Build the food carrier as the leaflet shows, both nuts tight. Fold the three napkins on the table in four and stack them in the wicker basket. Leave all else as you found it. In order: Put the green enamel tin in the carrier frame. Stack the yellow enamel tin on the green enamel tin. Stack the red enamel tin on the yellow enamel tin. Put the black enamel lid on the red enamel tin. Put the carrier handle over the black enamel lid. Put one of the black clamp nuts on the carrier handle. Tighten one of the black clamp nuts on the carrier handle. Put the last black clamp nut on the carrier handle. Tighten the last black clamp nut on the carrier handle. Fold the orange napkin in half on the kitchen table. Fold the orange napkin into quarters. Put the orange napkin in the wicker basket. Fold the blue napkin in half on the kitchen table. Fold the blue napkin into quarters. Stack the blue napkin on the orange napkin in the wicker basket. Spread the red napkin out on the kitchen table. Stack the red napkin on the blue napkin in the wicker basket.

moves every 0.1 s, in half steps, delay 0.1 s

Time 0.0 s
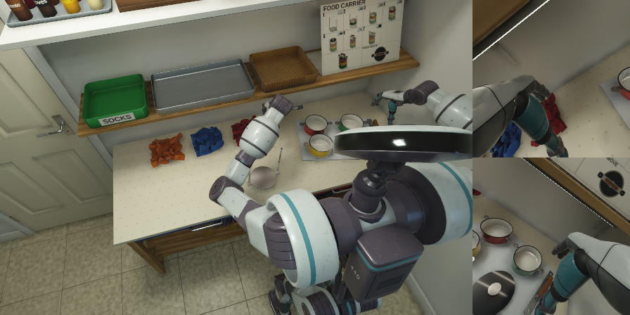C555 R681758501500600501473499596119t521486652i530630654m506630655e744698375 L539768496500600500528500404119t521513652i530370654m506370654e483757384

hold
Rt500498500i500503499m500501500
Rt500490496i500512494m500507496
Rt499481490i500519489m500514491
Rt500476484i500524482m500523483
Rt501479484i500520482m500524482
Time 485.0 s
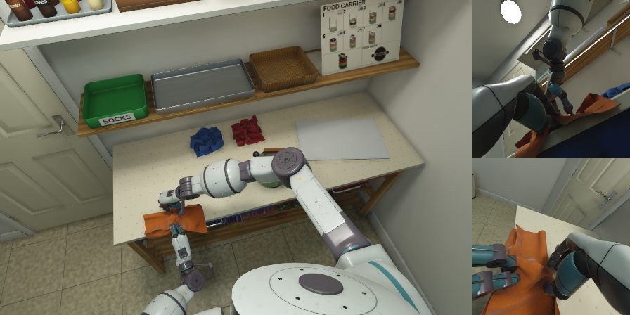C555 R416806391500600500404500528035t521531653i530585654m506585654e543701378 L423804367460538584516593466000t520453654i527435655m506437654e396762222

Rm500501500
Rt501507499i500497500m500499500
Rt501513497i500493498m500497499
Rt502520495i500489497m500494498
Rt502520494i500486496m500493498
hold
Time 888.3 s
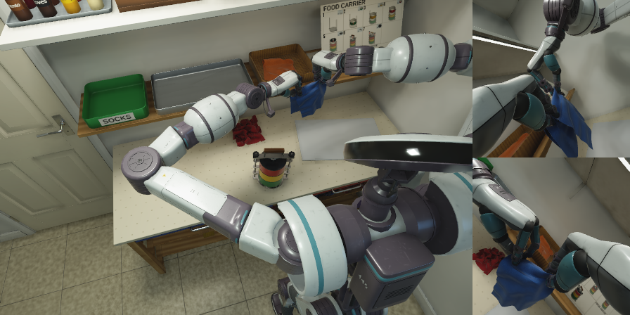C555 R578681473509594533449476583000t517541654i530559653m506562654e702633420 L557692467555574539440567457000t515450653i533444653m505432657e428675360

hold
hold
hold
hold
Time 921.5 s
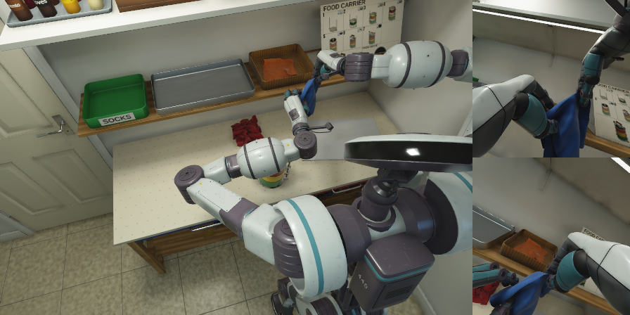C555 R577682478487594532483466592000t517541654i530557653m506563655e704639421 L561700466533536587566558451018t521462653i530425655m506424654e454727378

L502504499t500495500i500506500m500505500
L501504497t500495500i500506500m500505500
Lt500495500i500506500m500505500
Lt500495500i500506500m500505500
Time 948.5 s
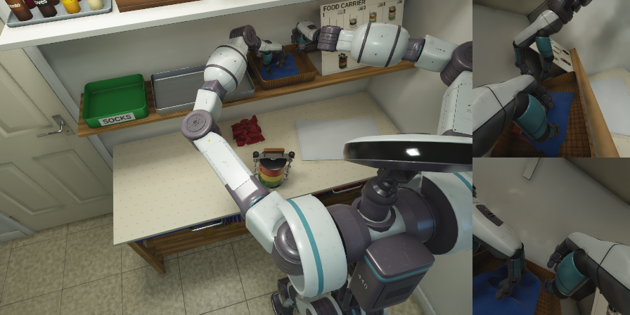C555 R565683536484588544481454587030t522533653i530583654m506583655e682643436 L539702521522597506422521441037t521471653i530413654m506413655e466679403

R518486472500494500500e530492483 L496492506502490499500
R518488472499494498500e529488481 L493490509503482497500
R518490472497494499500 L491486512505478496500
R519492470498494501500 L490486512505476496500
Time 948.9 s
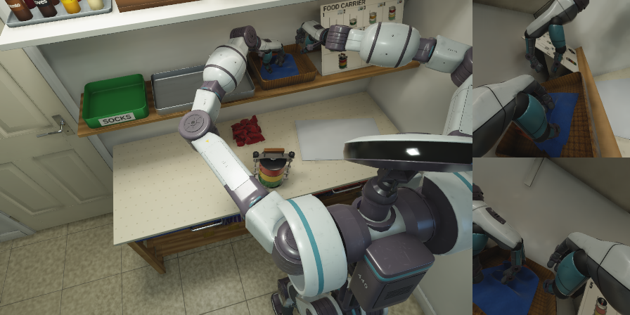C555 R569680530482589542477454586030t522533653i530583654m506583655e688642433 L539700522523597510428523435037t521471653i530413654m506413655e464679402

R520496472500494500500 L490492512506476498500
R518496479500494500500 L490494514506476498500
R512496485 L489492517507474495500
R505500492 L488496515507474495500e480484486
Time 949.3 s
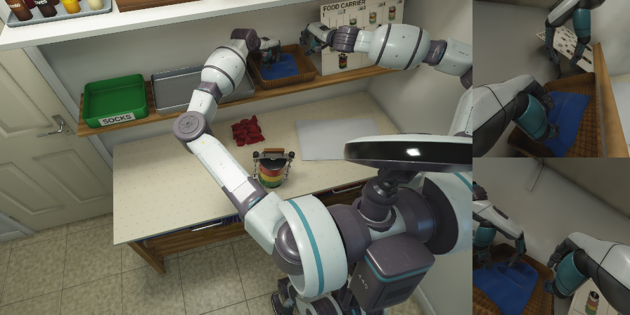C555 R573679525480589542473454585030t522533653i530583654m506583655e695642429 L536698526522596517441527424037t521471653i530413654m506413655e460677399

L488498513506476498500e483482487
L486498514506476498500e488482490
L488502515506476498500e491482493
R500498500 L489502517504474501500e494482494
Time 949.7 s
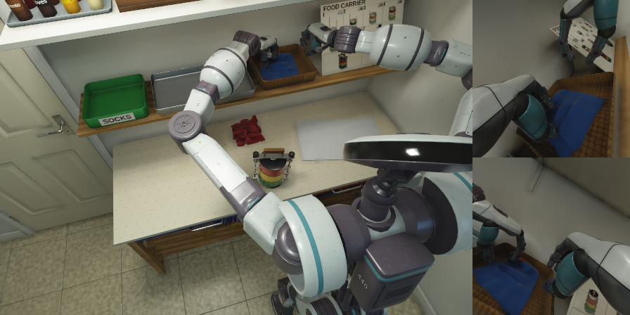C555 R573679524480589541473454585030t522533653i530583654m506583655e696643428 L534697529521595524455531416037t521471653i530413654m506413655e457674396

L488508515503474501500e497486497
L488506515504474501500
L486506515506474500500
L486514514504476501500
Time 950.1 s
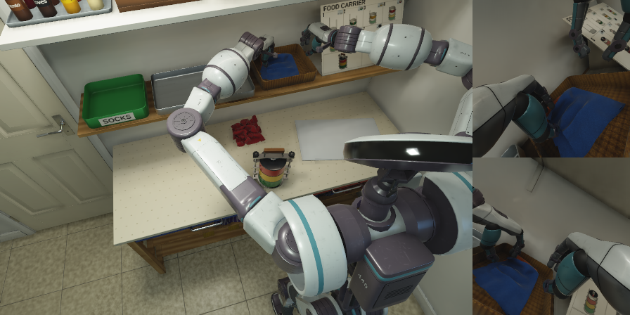C555 R573679524480589541473454585030t522533653i530583654m506583655e696642428 L531698532516594530471533410037t521471653i530413654m506413655e456670395

L486516515504476501500
L488510515503480501500
L493510509503486501500
L497506503503492501500
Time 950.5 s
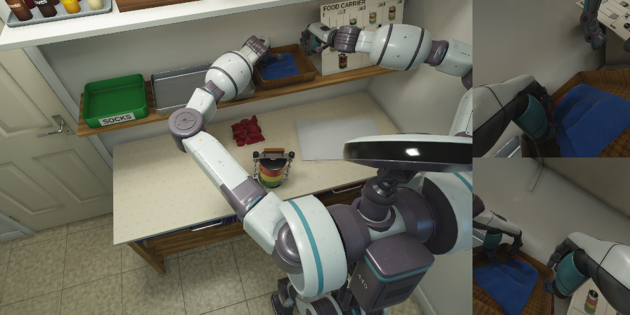C555 R573679524480589541473454585030t522533653i530583654m506583655e696642428 L528701536511593534488536407037t521471653i530413654m506413655e457671396

hold
L500500500
hold
hold
hold
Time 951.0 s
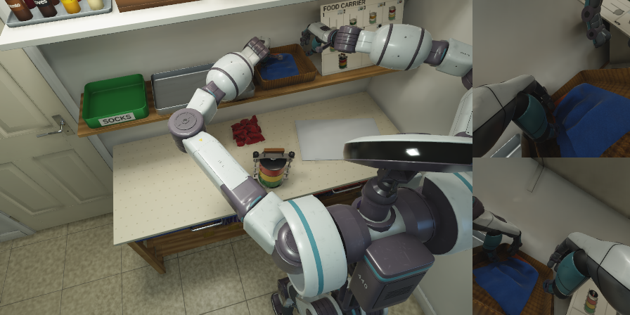C555 R573679524480589541473454585030t522533653i530583654m506583655e696642428 L527701536509593536490536407037t521471653i530413654m506413655e457671396

hold
L504498499
L509498497
L518496496503500501500e503494503
L522496496504500501500e503494503
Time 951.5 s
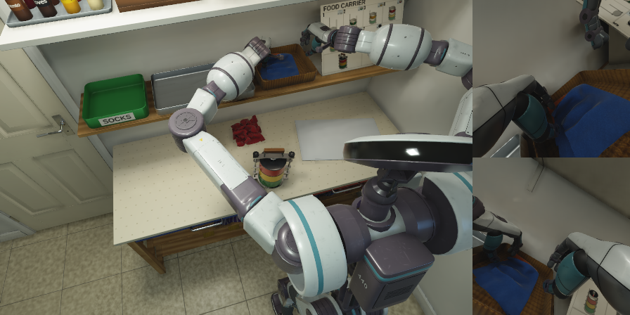C555 R573679524480589541473454585030t522533653i530583654m506583655e696642428 L528701536509593536490536407037t521471653i530413654m506413655e457671396

L524496496504500499500
L524498496504500499500
L523502494504500499500
L523504494504500501500
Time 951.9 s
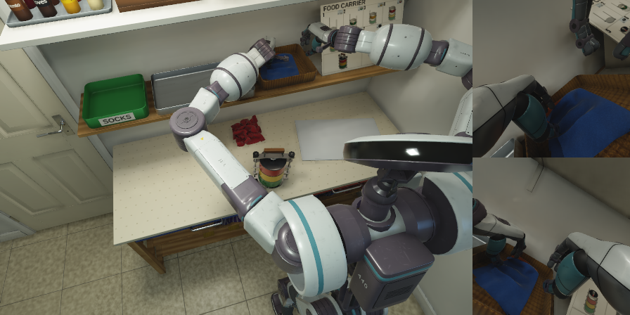C555 R573679524480589541473454585030t522533653i530583654m506583655e696642429 L534700535510592539490539409037t521471653i530413654m506413655e458671397

L521506494
L520512497
L512518498
L506522500
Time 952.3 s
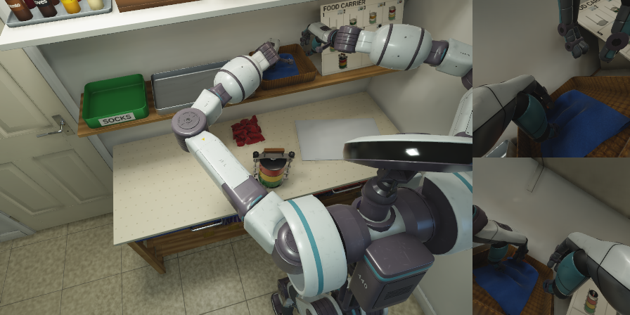C555 R573679524480589541473454585030t522533653i530583654m506583655e696642429 L538702534509591540490541409037t521471653i530413654m506413655e459673398

L502520499
L500514500
L500506500
L500502500
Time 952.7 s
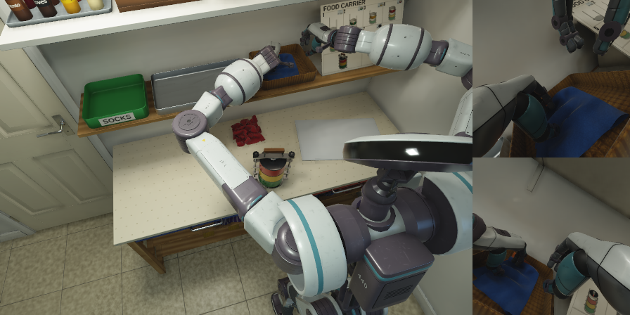C555 R573679524480589541473454585030t522533653i530583654m506583655e696643429 L539706534509591540490541409037t521471653i530413654m506413655e459675398

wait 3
L500502500
L500504500
L501504497
L502504495e497496497
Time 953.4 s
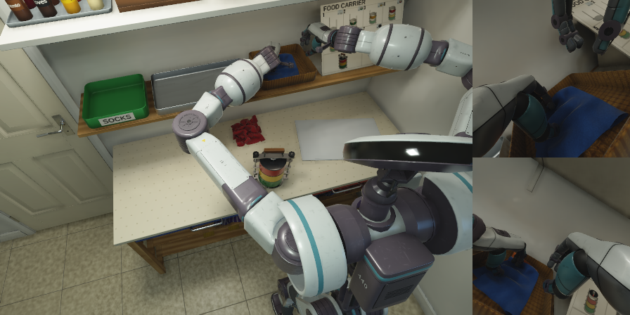C555 R573679524480589541473454585030t522533653i530583654m506583655e696643429 L539706534509591540490541409036t521470653i530413654m506413655e459675398

L505502492t500502500
L506502487
L506502487t500503501
L506500487t501504501
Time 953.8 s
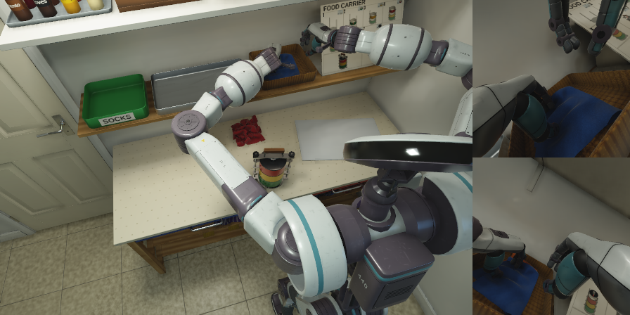C555 R573679524480589541473454585030t522533653i530583654m506583655e696642428 L540706532509591540490541409035t521468653i530413654m506413655e459675397

L506502487
L506502487t501504501
L505502490t500505501
L504502494
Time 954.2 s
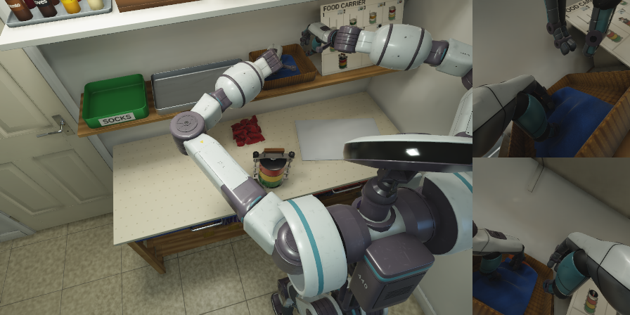C555 R573679524480589541473454585030t522533653i530583654m506583655e696642429 L541706529509591540490541409036t521469653i530413654m506413655e457675396

L503502497
Lt500505500
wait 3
Lt501505501
hold
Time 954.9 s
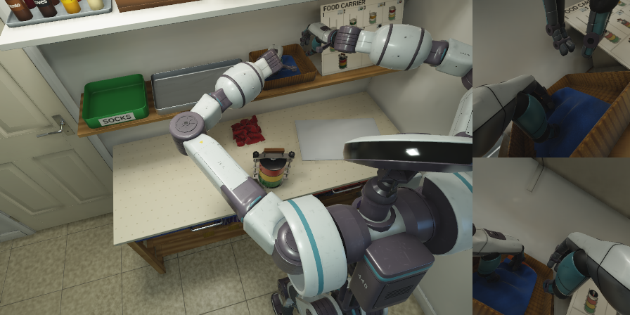C555 R573679524480589541473454585030t522533653i530583654m506583655e696642429 L541706528509591540490541409037t521471653i530413654m506413655e457675396

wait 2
L503494501
L503484501
L500470500
L500460500500502500500t500498500e499472498
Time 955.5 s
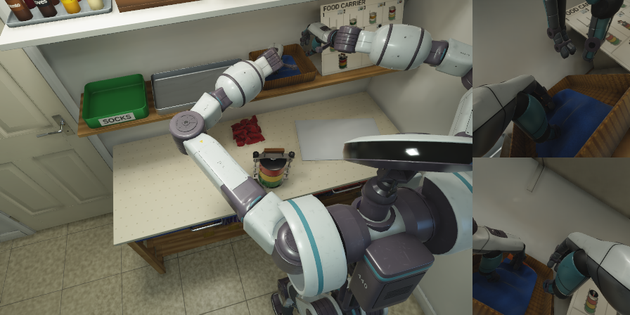C555 R573679524480589541473454585030t522533653i530583654m506583655e696643429 L541704528509591540490541409041t522475654i530413654m506413655e457674396

L496454499497508499500t499496499
L490456497495514498500
L482460496495516498500
L475462494495516498500t500499500
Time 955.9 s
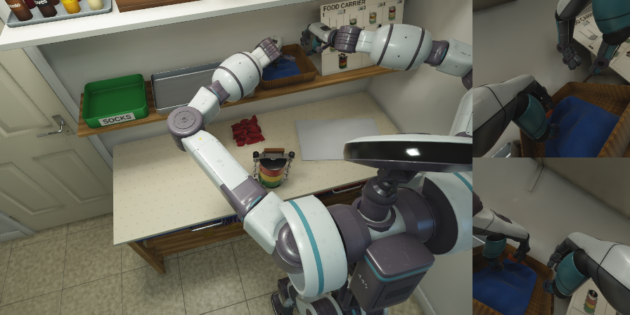C555 R573679524480589542473454585030t522533653i530583654m506583655e696642428 L541696528512592538485539409038t521472653i530413654m506413655e457669395

L470464494495514498500
L468468493495514498500
L467472491495514498500
L464474489495514498500e486492484
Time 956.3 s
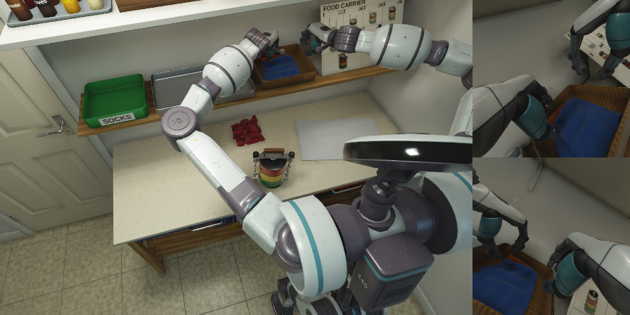C555 R573679524480589541473454585030t522533653i530583654m506583655e696643429 L534687526518593533475536410037t521471653i530413654m506413655e454666392

L469480492495510498500e490492489
L479486495497506499500e492496490
L490500495497504499500
hold
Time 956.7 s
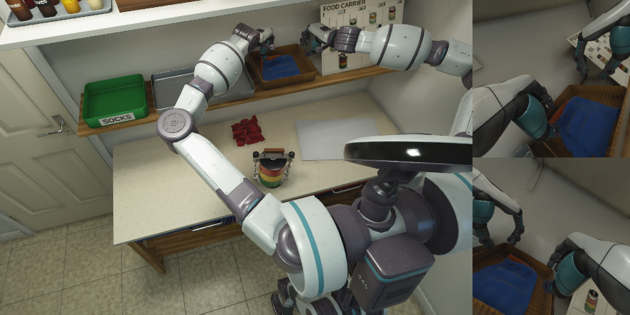C555 R573679524480589541473454585030t522533653i530583654m506583655e696642428 L529684524520593529470534411037t521471653i530413654m506413655e451665390

hold
L501502502
hold
hold
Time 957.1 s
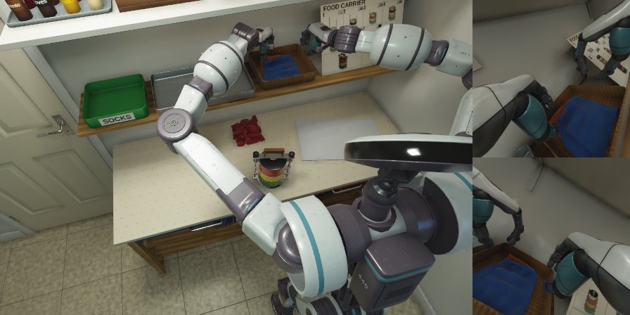C555 R573679524480589541473454585030t522533653i530583654m506583655e696642428 L529683524521593529469534411037t521471653i530413654m506413655e451665390

L505500496500504500500
L511502494498510501500
L518504491496518501500
L522506490496524501500
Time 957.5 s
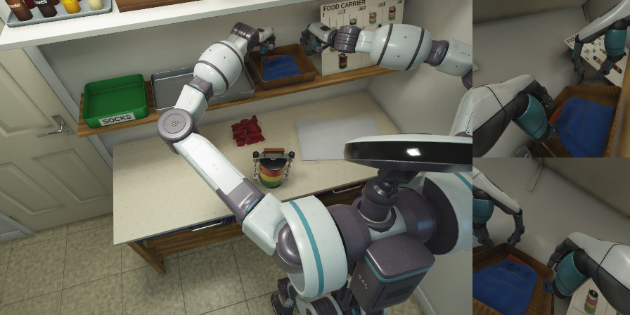C555 R573679524480589541473454585030t522533653i530583654m506583655e696642428 L530684523522594527464533413037t521471653i530413654m506413655e451665390

L524510489494526500500
L521510488494524500500
L519512489494524500500
L521514488496526499500
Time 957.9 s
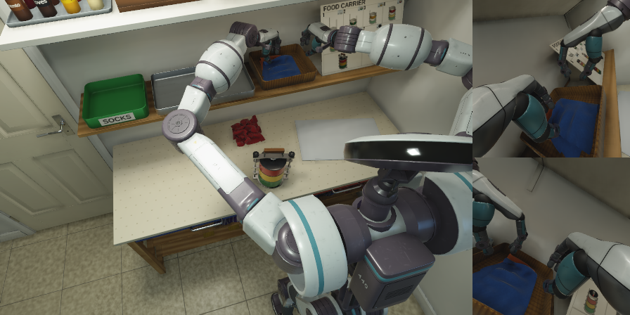C555 R573679524480589541473454585030t522533653i530583654m506583655e696642428 L535685521525595520451531419037t521471653i530413654m506413655e454669393

L521516488496526499500
L517518489494524502500e519512517
L517520489494524502500e521510518
L517518488494526500500
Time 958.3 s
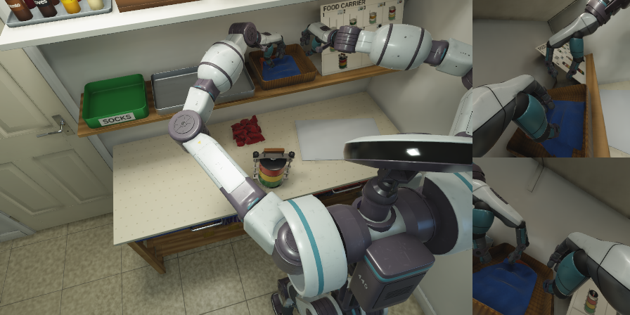C555 R573679524480589541473454585030t522533653i530583654m506583655e696642428 L539689518528595511435527430037t521471653i530413654m506413655e458673396

L517518488494526500500
L515524488494524502500
L515528488494522500500
L513528489495518498500
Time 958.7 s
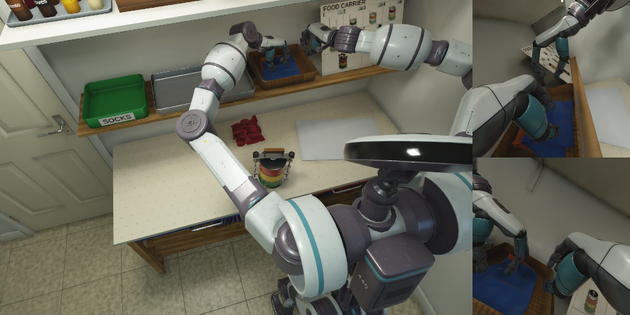C555 R573679524480589541473454585030t522533653i530583654m506583655e696642428 L543694515528596503423525442037t521471653i530413654m506413655e463677400

L512534487496516499500
L509532488496514499500
L507526491496510499500
L506520494496508499500
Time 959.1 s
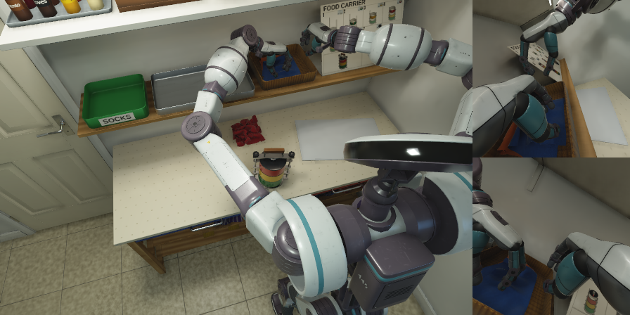C555 R573679524480589541473454585030t522533653i530583654m506583655e696642428 L545700512529596497417524450037t521471653i530413654m506413655e466681403

L503510497
hold
hold
L497504499502500499500
L497510499501500497500e489504493
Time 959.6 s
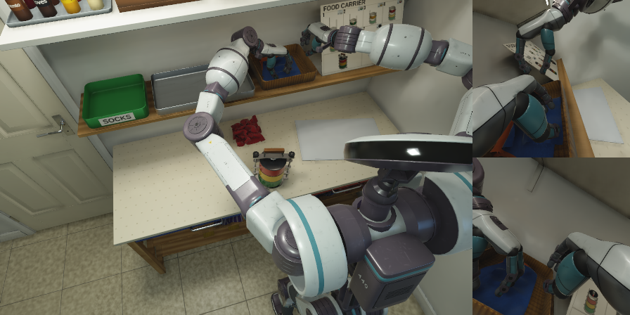C555 R573679524480589541473454585030t522533653i530583654m506583655e696642428 L546702511529595495415523452037t521471653i530413654m506413655e467683403

L497514497502498495500e487510492
L497516497504498494500e486516490
L499514496504500494500
L498520494504500494500
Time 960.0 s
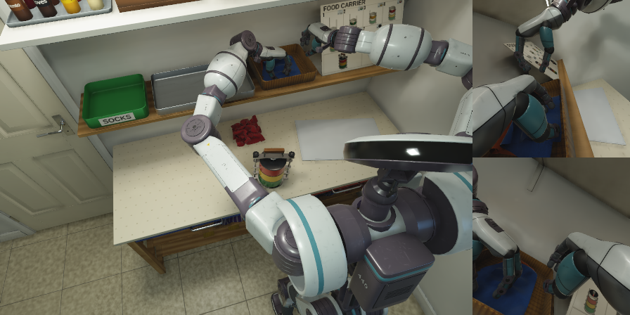C555 R573679524480589541473454585030t522533653i530583654m506583655e696642428 L545704511532595496416526452037t521471653i530413654m506413655e465685402

L499518496
L497510499503498497500
L500506500
hold
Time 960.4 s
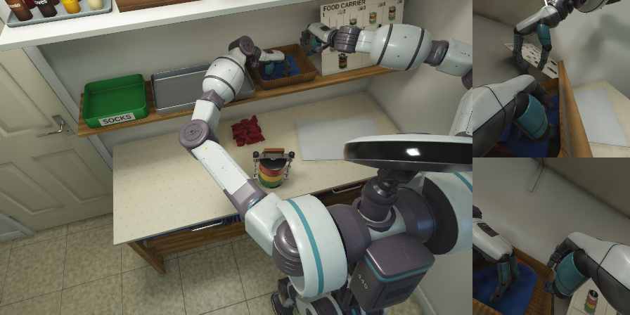C555 R573679524480589541473454585030t522533653i530583654m506583655e696642428 L545707510535594500418530452037t521471653i530413654m506413655e463688400

hold
Lt500502500
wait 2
L499504503t500502501
L497504503501498502500
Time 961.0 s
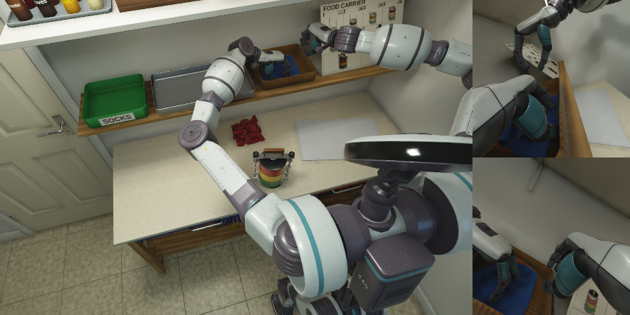C555 R573679524480589541473454585030t522533653i530583654m506583655e696642428 L545708510535594500418531452036t522470653i530413654m506413655e463689400

L496504506503494501500
L495504508503492503500t498503501
L491504510503492503500
L491504510503492503500t497504500
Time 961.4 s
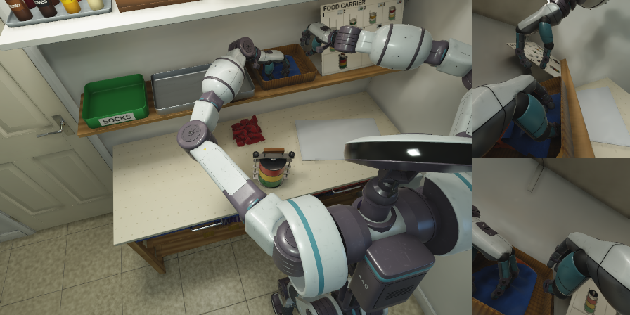C555 R573679524480589541473454585030t522533653i530583654m506583655e696642428 L544707511534594502419530450036t523470653i530413654m506413655e462688399

L491504510503492503500
L491504510503492503500
L491504510503492503500t497503500
L493504509503492503500
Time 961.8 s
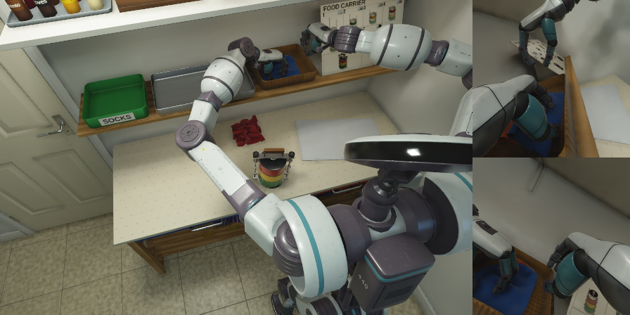C555 R573679524480589541473454585030t522533653i530583654m506583655e696642428 L542707513531595506422529445037t522471653i530413654m506413655e460687398

L495504508503492501500
L495504508503494501500
hold
hold
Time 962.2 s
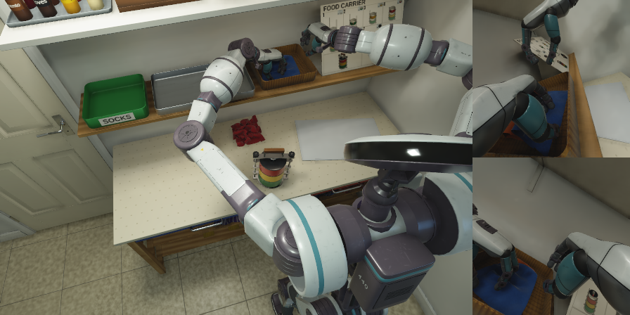C555 R573679524480589541473454585030t522533653i530583654m506583655e696642428 L541707515529595509424529442037t521471653i530413654m506413655e459686397

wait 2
L499496503
L499488504t499502501
L500486506502496499500
L501492508503492497500t501498500
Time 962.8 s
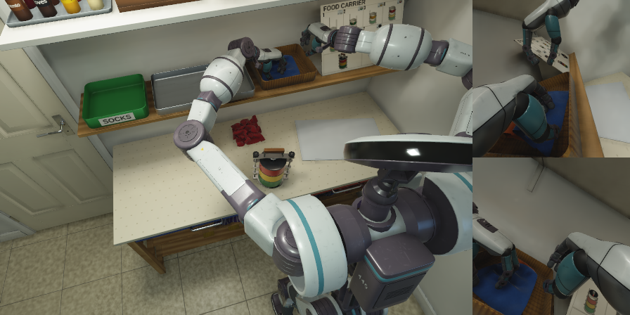C555 R573679524480589541473454585030t522533653i530583654m506583655e696642428 L541707515529595509424529442039t520473653i530413654m506413655e459686397

L500500513502490495500e494498496
L500500517504486494500t502498499
L499500520504484494500
L499500520504484492500
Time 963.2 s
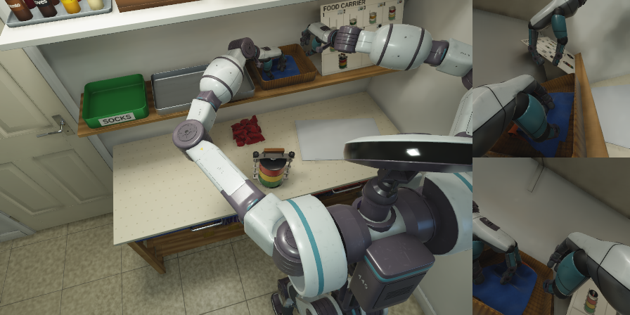C555 R573679524480589541473454585030t522533653i530583654m506583655e696642428 L541705518531594512428532438038t520472654i530413654m506413655e458685397

L499502520504484492500
L498500518504484494500
L498500518504484494500
L498498518506484494500
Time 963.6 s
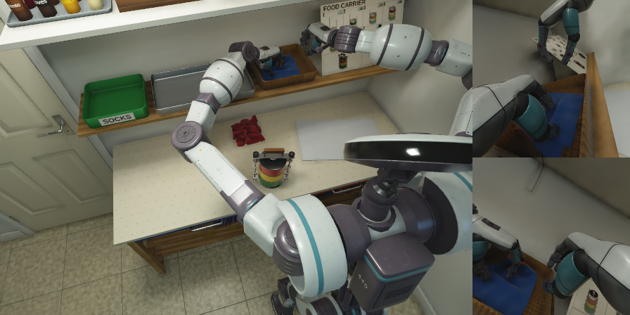C555 R573679524480589541473454585030t522533653i530583654m506583655e696642428 L541705522534592519438537431037t522471653i530413654m506413655e457686396

L498500518506484494500
L496500518505486496500
L495500521506486498500e495486498
L497500520506486498500
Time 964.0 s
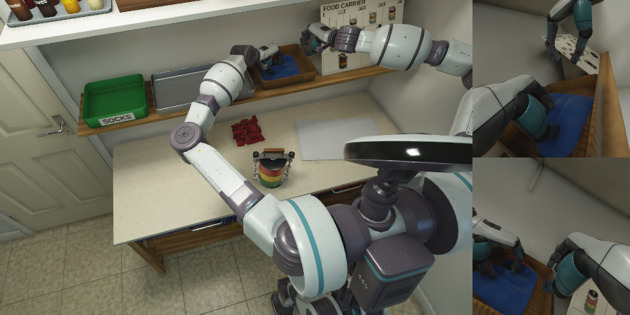C555 R573679524480589541473454585030t522533653i530583654m506583655e696642428 L540705527535590526449542425037t522471653i530413654m506413655e456686395

L496500518506486498500
L496498518506486498500
L496498518506486498500
L496502518506486498500
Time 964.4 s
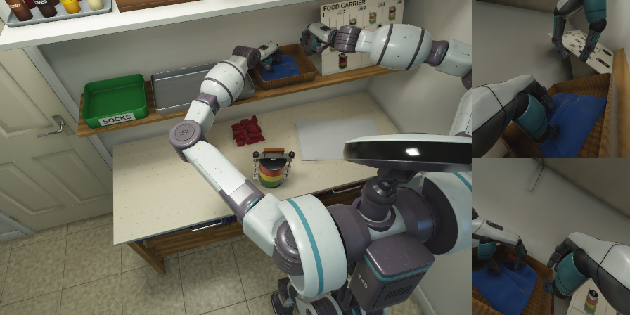C555 R573679524480589541473454585030t522533653i530583654m506583655e696642428 L539704531533588533457545422037t522471653i530413654m506413655e456683395

L496500518506486498500
L494500519506486498500
L494498519505488496500e503490501
L493498517505490496500
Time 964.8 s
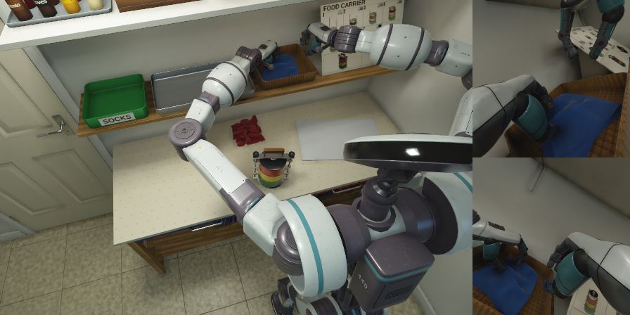C555 R573679524480589541473454585030t522533653i530583654m506583655e696642428 L538704536531586539466549420037t522471653i530413654m506413655e456682395

L494496519505492496500
L494502519505494496500
L494498519507494495500
L493496517507494495500
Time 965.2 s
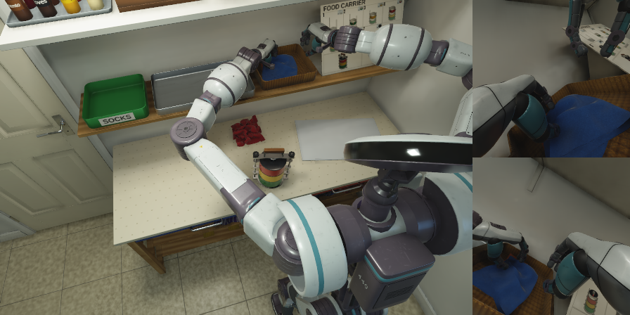C555 R573679524480589541473454585030t522533653i530583654m506583655e696642428 L537704539531585543472552419037t522471653i530413654m506413655e457682396

L495496517507496495500
L493496517507496495500
L493494517504498494500
L493492517504498494500
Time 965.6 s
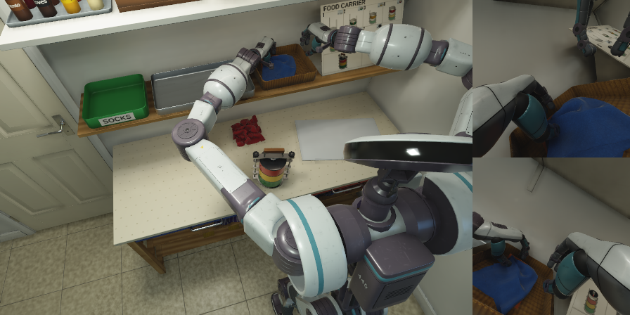C555 R573679524480589541473454585030t522533653i530583654m506583655e696642428 L535702544532581549477557421037t522471653i530413654m506413655e458684396

L495490515505498496500
L495492508
L497486503
L497476499500502500500
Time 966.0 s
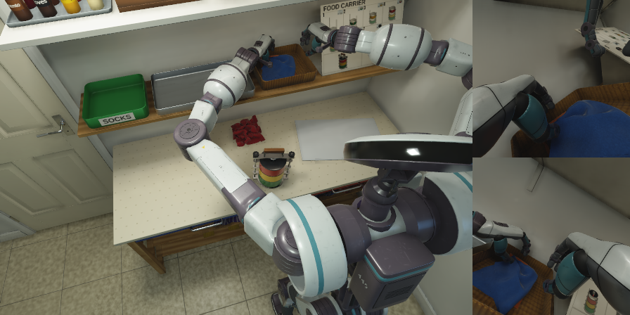C555 R573679524480589541473454585030t522533653i530583654m506583655e696642428 L534701547534579551480560422037t522471653i530413654m506413655e459685397

L494464496496504501500e498468501
L490456491492506503500e496460499
L489454481488504507500e495456498
L490460472484502510500e494454494
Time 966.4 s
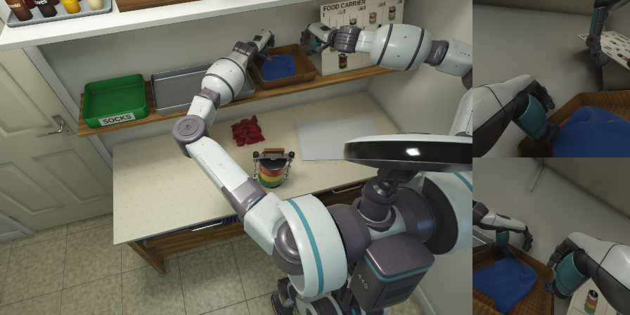C555 R573679524480589541473454585030t522533653i530583654m506583655e696642428 L533695546535580550478558422037t522471653i530413654m506413655e459679397

L490462465485500512500
L492472460485500512500
L493480456485500512500
L493482456486500509500
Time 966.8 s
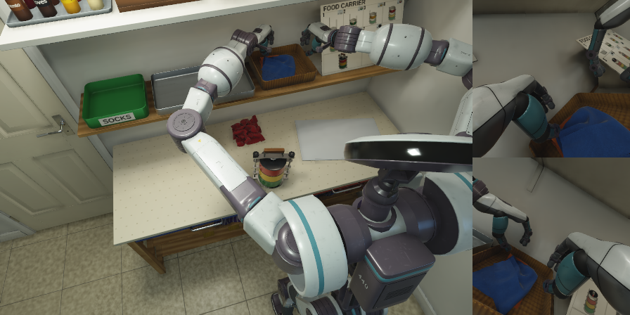C555 R573679524480589541473454585030t522533653i530583654m506583655e696642428 L531687538529587540473547416037t522471653i530413654m506413655e456670395

L492486454488500509500
L494492453488500509500
L494492460490500508500
L496496472493502505500e490482489
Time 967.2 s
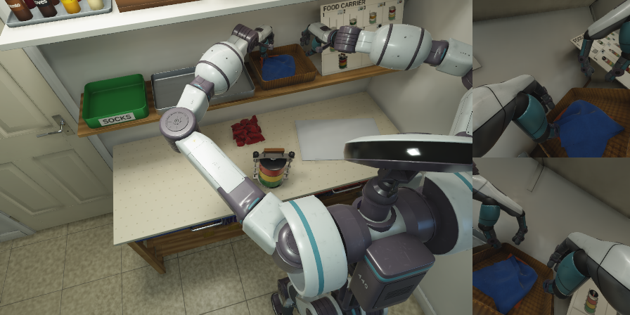C555 R573679524480589541473454585030t522533653i530583654m506583655e696642428 L529684528523592532470538412037t522471653i530413654m506413655e452665391

L499498485
L499500496498500501500
hold
L501500502
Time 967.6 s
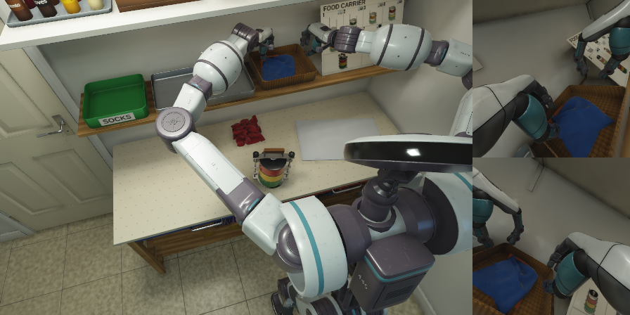C555 R573679524480589541473454585030t522533653i530583654m506583655e696642428 L529684524521593529469535411037t522471653i530413654m506413655e451663389

hold
hold
hold
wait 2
L500504506502498499500
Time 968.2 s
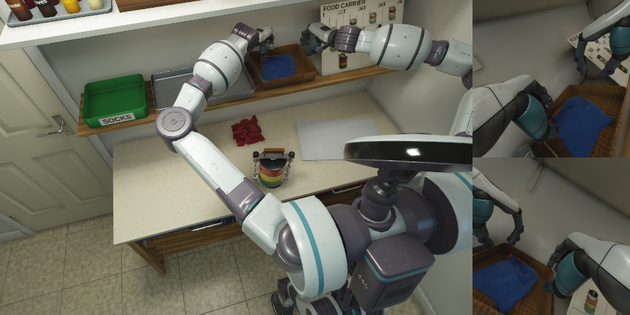C555 R573679524480589541473454585030t522533653i530583654m506583655e696642428 L529683524521593529469534411037t522471653i530413654m506413655e451662389

L498506513506498498500
L499510522508496497500
L499514528512492498500
L500520530514490497500
